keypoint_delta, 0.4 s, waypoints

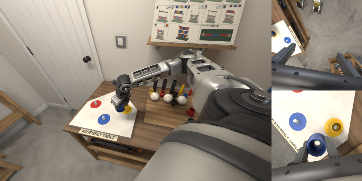R -99 432 367, -24 95 19, 62 0 78, 41. L -302 16 -22, 0 100 0, -73 0 -68, 110. Base. Head -43 40. Camera 586, 0 64 77, 100 0 0

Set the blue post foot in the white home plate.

R386553508509500475465501476 L500500500500500500500500500 B500500500 E500500
